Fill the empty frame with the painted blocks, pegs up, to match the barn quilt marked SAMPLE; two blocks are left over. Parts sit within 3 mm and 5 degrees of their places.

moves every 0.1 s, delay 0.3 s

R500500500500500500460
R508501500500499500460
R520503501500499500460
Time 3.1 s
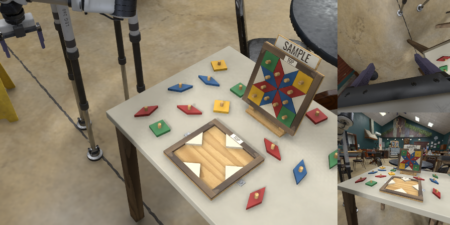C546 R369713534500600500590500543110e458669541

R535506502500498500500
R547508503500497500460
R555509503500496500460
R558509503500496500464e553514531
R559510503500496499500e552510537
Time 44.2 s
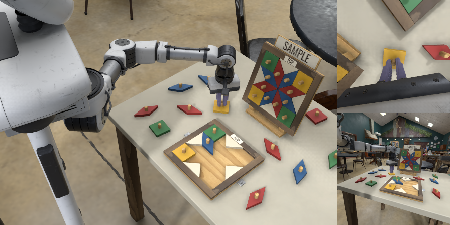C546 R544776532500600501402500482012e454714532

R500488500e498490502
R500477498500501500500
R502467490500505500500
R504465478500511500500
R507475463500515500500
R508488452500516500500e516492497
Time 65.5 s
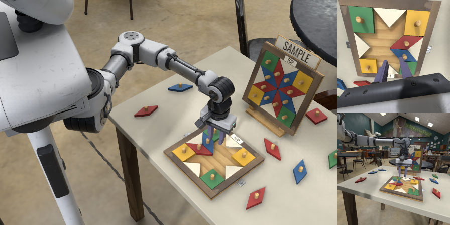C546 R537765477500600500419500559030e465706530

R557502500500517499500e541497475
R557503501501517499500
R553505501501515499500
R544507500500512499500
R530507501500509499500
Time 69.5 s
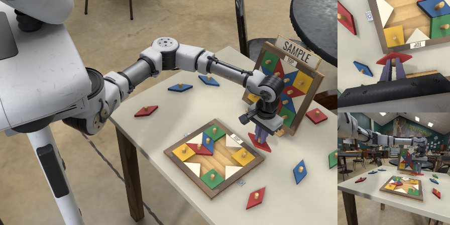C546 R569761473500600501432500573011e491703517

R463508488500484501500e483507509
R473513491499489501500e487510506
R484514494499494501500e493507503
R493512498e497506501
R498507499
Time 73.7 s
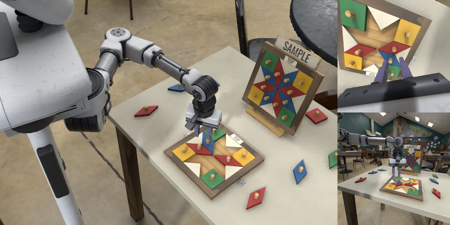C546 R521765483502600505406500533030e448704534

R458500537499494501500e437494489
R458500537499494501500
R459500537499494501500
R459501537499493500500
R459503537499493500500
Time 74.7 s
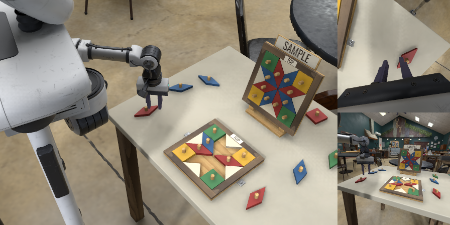C546 R478766520501600501401501511030e387702519

R500505501
R500503500
R500502500
R500501500
hold
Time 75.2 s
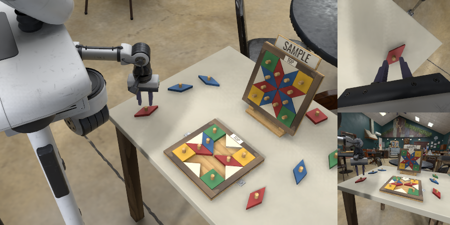C546 R471769526500600500400500508030e381703514

hold
R500506500
R500512501
R500515501
R500514500
R500510500
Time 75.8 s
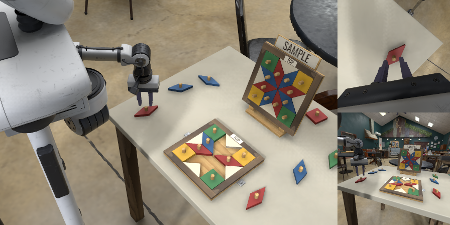C546 R470770526500600500400500508030e381703514

R500505500
R500502500
hold
hold
R500500500500500500470
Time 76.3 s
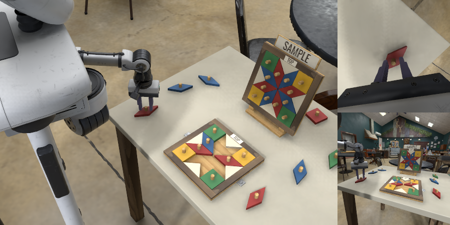C546 R470776526500600500400500508030e382707514

hold
hold
hold
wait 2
R500498500
R500488500
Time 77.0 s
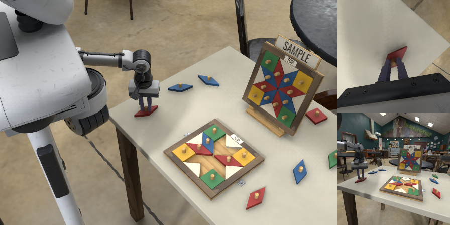C546 R470776526500600500400500508012e382707514

R502476499500499500500e500484502
R510467493500496500500
R521465485500493500500
R534476477500490501500
R543489471500489500500
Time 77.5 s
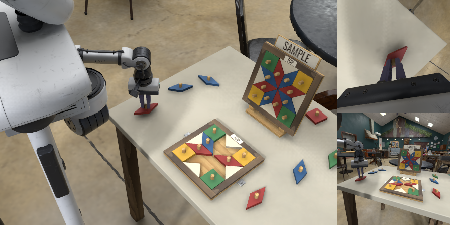C546 R471772526500600500400500508011e381704514

R547497468499489500500e552502527
R548499468499490500500e557502524
R548500468500490500500e560503521
R548501467500490499500e561504516
R547501468500489499500e562504511
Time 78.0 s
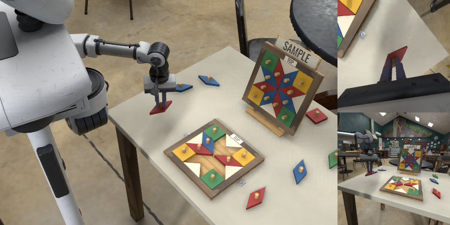C546 R488761514500600500400500491011e399700526

R547499468500489499500e562501507
R547500467500489500500
R548500467500490500500
R547501468500490500500
R544504470500490499500e554502491
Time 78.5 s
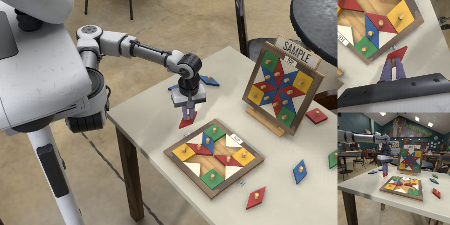C546 R513761499500600500404500472011e431701534

R534510477500492499500
R523514485500495499500
R511513493
R504509498
R500505500
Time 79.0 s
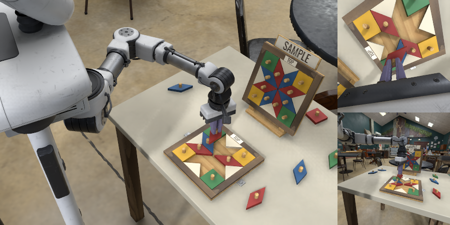C546 R536763484499600501410500456011e460703532

R500503500
R500502500
hold
hold
hold
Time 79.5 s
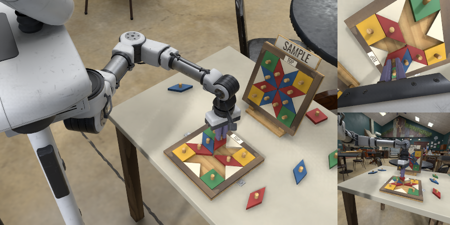C546 R539768482500600501411500455011e463706531

R499505500
R499510500
R499512501
R500509501
R500508500
R500508500
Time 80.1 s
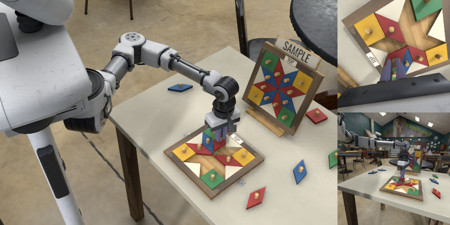C546 R539770482500600500411500455011e463707530

R500507500
R500505501
hold
hold
R500502501500501500519
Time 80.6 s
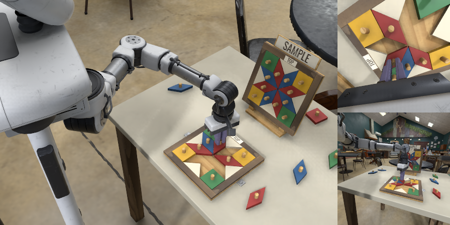C546 R539774482500600500411500455011e463710530

hold
R500502501500500500500
R500502500
hold
hold
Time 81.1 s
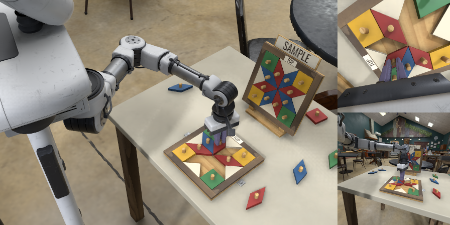C546 R539775482500600500410500456021e463710530

R500494500
R500483501e500489501
R495477511500503500500e491485504
R488478527500506500500e476485508
R483485542500509500500e463490510
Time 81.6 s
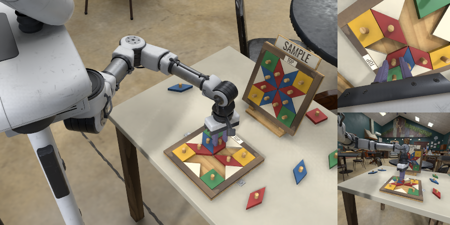C546 R539773482500600500411500455030e463710530

R480492549500510500500e458492509
R479498551500510500500e460496506
R479500551500510500500e461497504
R479500551500510500500e464497502
R478500551500510500500e465494501
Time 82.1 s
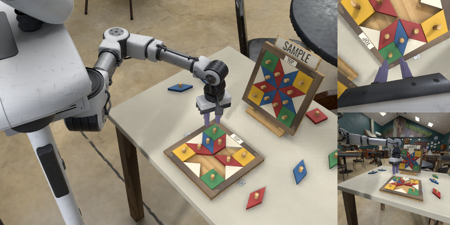C546 R531765499500600500406500467030e450704534

R478500551500510501500
R479499552501509500500
R479499551501509500500
R478501551501510500500e477498497
R479502550500510500500e481497497
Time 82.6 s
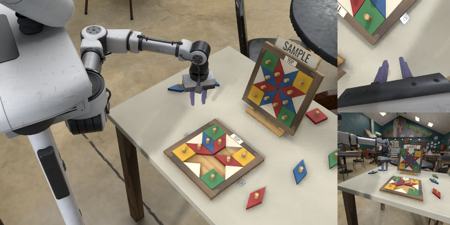C546 R519765526500600500401500485030e431702534

R479504550500510500500e486496498
R481506546501509500500
R484505538501507500500
R490505525501505500500
R495507512
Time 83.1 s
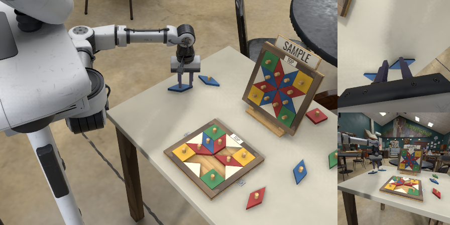C546 R508767551500600500400500502030e420701533

R499507503
R500505500
R500502500500500500500
hold
R500500500
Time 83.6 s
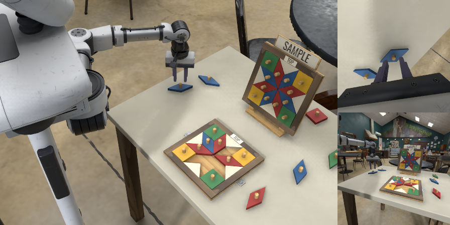C546 R504770560500600500400500508030e418703532

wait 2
R500506500
R500512500
R500515500
R500513499
R500509499
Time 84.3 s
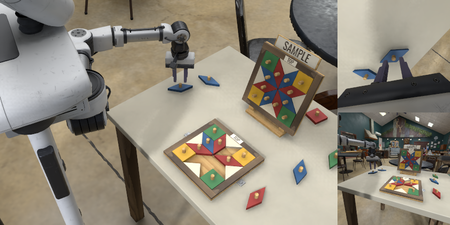C546 R504770560500600500400500508030e418704532

R500505500
hold
R500501500
R500501500500500500470
hold
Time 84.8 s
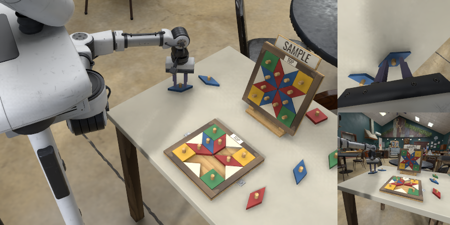C546 R504776560500600500400500508030e418707532

R500500500
hold
hold
hold
R500498500
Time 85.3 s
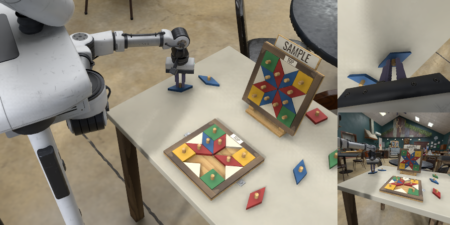C546 R504776560500600500400500508012e418707532

R500488500
R500475498e499485501
R502466487500499500500e498479501
R504465473
R506476458499498501500
R507488448499497501500
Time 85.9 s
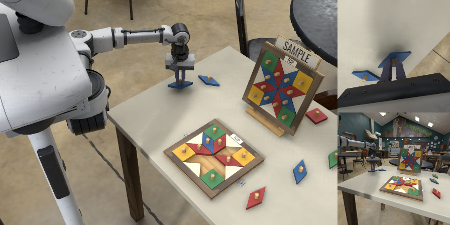C546 R504770559500600500400500508011e418705532

R508498442e504497501
R508500442500498500500
R508500442499498500500
R508500442499497500500
R509501442e520502503
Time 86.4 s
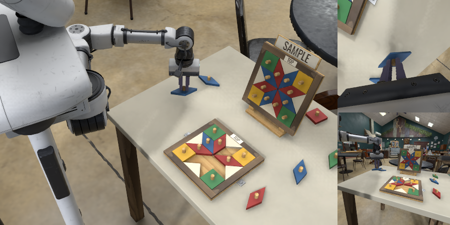C546 R508761535500600501400500504011e418699532

R509501442500498500500e524498504
R508500442499498500500
R508500442499497500500
R508499442499497500500
R508501442500498500500e543500499
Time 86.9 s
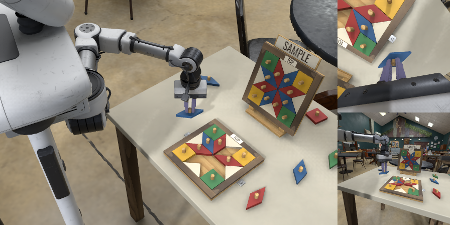C546 R513762506500600501400500500011e426699534

R508502443500498500500
R508504446500498500500
R506509457499498500500
R504514472
R502513487
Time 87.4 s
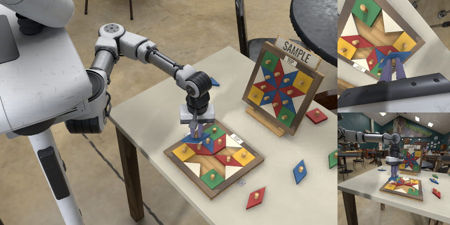C546 R518762476500600501400500495011e447700534

R501509495
R500505500
R500503500
hold
R500501500
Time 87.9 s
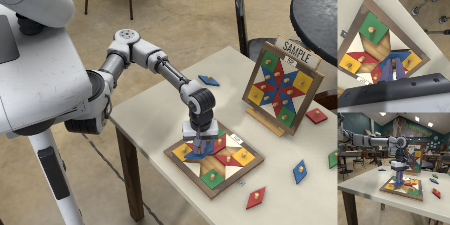C546 R520767466500600500400500494011e459705532

hold
hold
R500504500
R500508500
R500510500
R500509500
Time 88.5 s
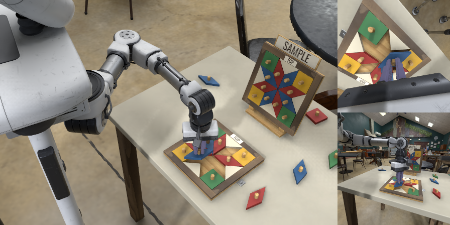C546 R520768466500600500400500494011e458705532

R500510500e500500500
R499511500e499502500
R500507501
hold
hold
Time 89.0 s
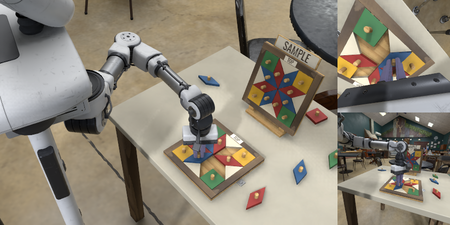C546 R520773466500600500400500494011e458707532

R500500500
R500500500500500500519
hold
hold
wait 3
R500498500
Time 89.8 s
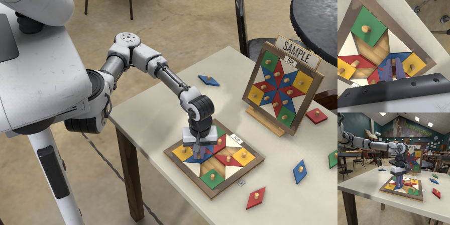C546 R520774466500600500400500494011e458708532

R500489501500501500500
R501480505500502500500
R503478520500506500500
R506482536500510500500
R508490548500512500500e471488506
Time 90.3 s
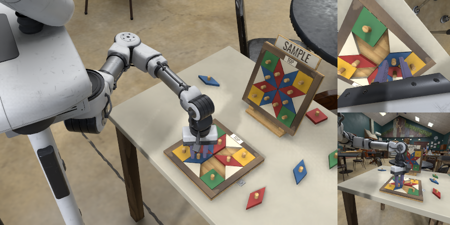C546 R520773466500600500400500494030e458707532

R509496552500513500500e472489505
R509499553500513500500
R509499554501513500500
R509500554501514500500
R509500554500514500500
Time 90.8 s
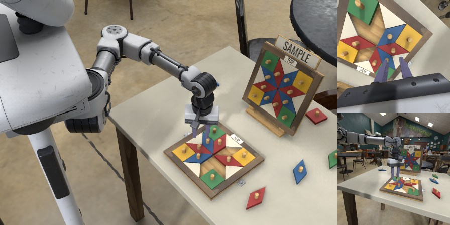C546 R522765484500600500401500511030e447701534

R509500553500513499500e491498500
R508500553501513499500e494497500
R508500553501514500500e499497500
R509501554501514500500e502500500
R510500554501513500500e506497500
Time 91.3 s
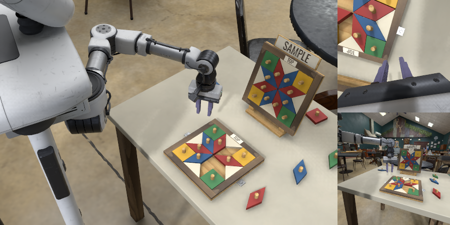C546 R526765512500600499406500534030e439701535

R509500553501513499500
R509499553500514499500
R509501553500514500500
R509503553501513500500e520500499
R509504551501513500500e521500497
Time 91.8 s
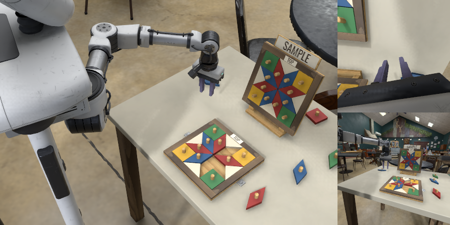C546 R530765540500600500417500556030e440700535

R508505544501511499500
R506506533501509499500
R503509518501505500500
R502506506
R501505501
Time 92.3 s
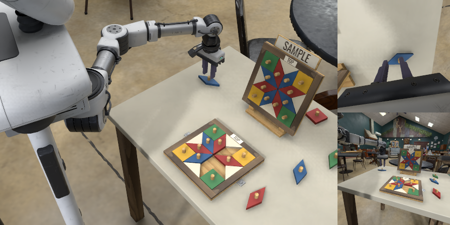C546 R533766566500600499432501573030e449701534

R500503500
hold
hold
hold
R500507500
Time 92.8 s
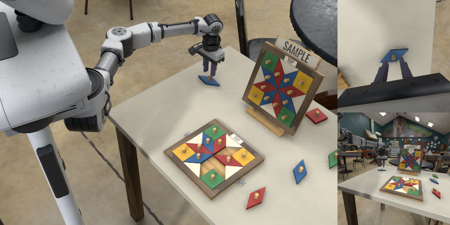C546 R534769571500600500435500576030e452703533

R501513500
R501516500
R500514500
R500510499
R500506500
R500502500
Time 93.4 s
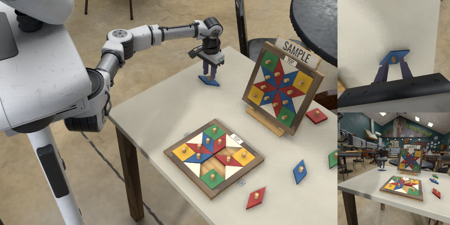C546 R534774571500600500435500576030e453706533

hold
R500500500500500500470
hold
hold
hold
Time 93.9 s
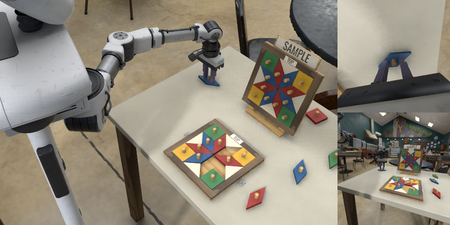C546 R534777571500600500435500576030e453707533

hold
hold
R500498500
R500489500
R500478498
R500467491500495500500e493481502
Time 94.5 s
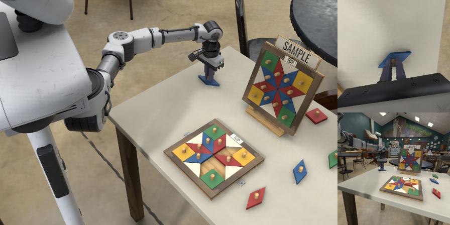C546 R534777571500600500435500576011e453707533

R502464480500491500500e490479502
R503472466500488500500e489485502
R505487453499487500500e491494502
R505496447499486500500e492498501
R505500445499486501500e497500501
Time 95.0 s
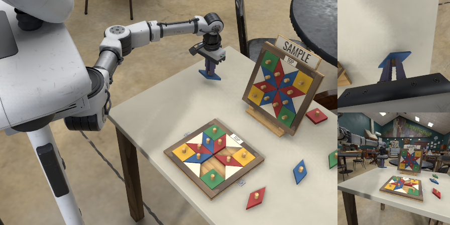C546 R534765567500600500430500572011e450701534

R505498445499486500500e501497500
R505502445499486500500
R506499446499485500500
R505501445499486501500
R505500446500486501500e513499498
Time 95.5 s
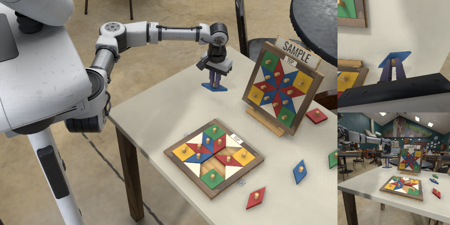C546 R537761541500600500415500553011e448699534

R505500446500486500500e516500497
R506500446499486500500e519501496
R505501446499486500500e522500495
R505501446499486500500
R505501446500486500500
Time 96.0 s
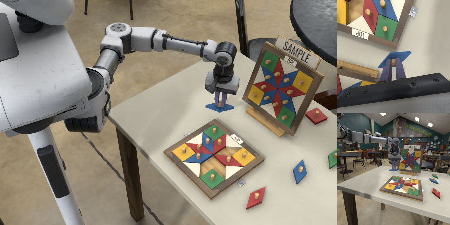C546 R541761513500600501404500529011e453699533

R505501447500486500500
R505504450500487500500e528504490
R504509462499490500500e522506491
R502514475499494500500e514506494
R501514488
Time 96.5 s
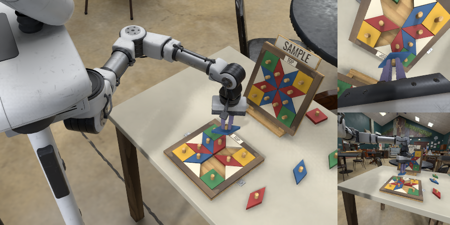C546 R544762486500600501400500505011e466700530

R501509496500499500500
R500505500
hold
R500501500
hold
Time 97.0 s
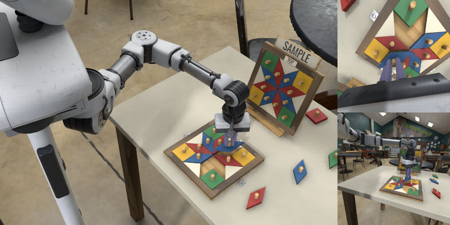C546 R546767474500600500400500495011e473703527

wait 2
R500505500
R500510500500501500500
R500511500
R500509500
R500510500
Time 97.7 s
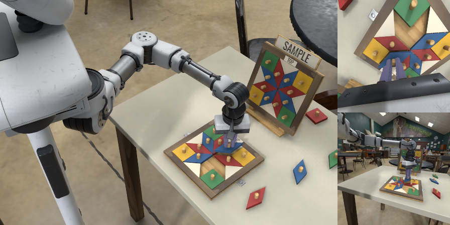C546 R546769474500600500400500495011e473704527

R500511500
R500507500
R500503500
hold
hold
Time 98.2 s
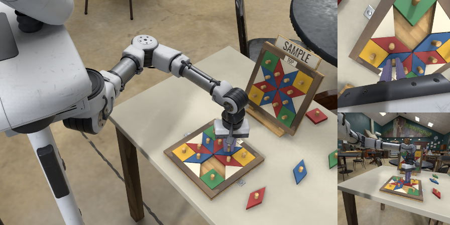C546 R546775474500600500400500495011e474707527

R500500500500500500519
hold
hold
hold
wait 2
R500495500
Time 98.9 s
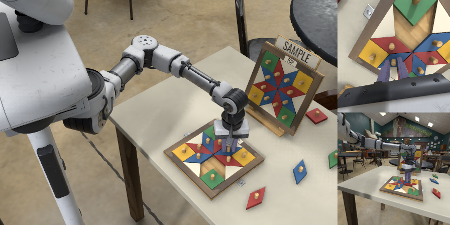C546 R546775474500600500400500495028e473708527

R500484499
R504477490500501500500e509486497
R510478474500502500500e522488490
R516485459500503500500e535491482
R518493452500504500500
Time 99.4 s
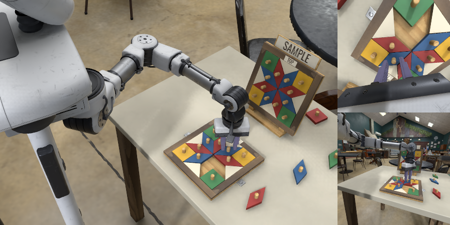C546 R546771473500600500400500495030e473706527

R518498450500504500500
R519500450500504500500
R519502450500504500500e538500468
R519504450500504500500e535500467
R517505455500503500500e530502468
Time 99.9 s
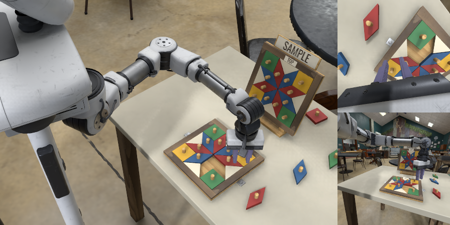C546 R555765452500600500400500501030e490703518

R514505463500503499500e524505471
R509506475e514504482
R504507488e506503492
R501506498
R500504501
